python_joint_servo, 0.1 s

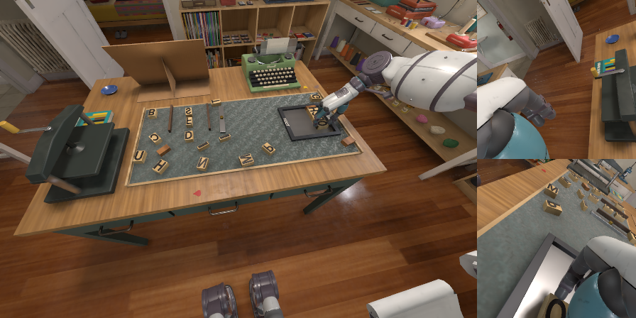R joints 102 74 -85 82 125 -71 -89, 658 -516 41, 1 0 -100, 7 100 0, 27, tips 21 25 153, 22 90 154, 9 56 79. L joints 146 115 -75 137 82 -99 44, 369 563 395, 0 0 -100, -88 -48 0, 119, tips 22 14 152, 30 -130 154, 6 -130 154. Torso joints 386. Base. Camera 220 -16 563, 53 -12 -84, -23 -97 0
right.servo_j([1.775, 1.284, -1.489, 1.429, 2.179, -1.239, -1.557])
right.gripper.move(0.027)
right.move_thumb(0.021, 0.025, 0.153)
right.move_index(0.022, 0.090, 0.154)
right.move_middle(0.009, 0.056, 0.079)
left.servo_j([2.547, 2.012, -1.300, 2.388, 1.436, -1.727, 0.768])
left.gripper.move(0.119)
left.move_thumb(0.022, 0.014, 0.152)
left.move_index(0.030, -0.130, 0.154)
left.move_middle(0.006, -0.130, 0.154)
torso.move(0.386)
base.move(0.000, 0.000, 0.000)

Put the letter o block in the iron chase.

right.servo_j([1.774, 1.284, -1.489, 1.429, 2.179, -1.238, -1.558])
right.gripper.move(0.029)
right.move_thumb(0.021, 0.024, 0.153)
right.move_index(0.022, 0.091, 0.154)
right.move_middle(0.009, 0.055, 0.079)
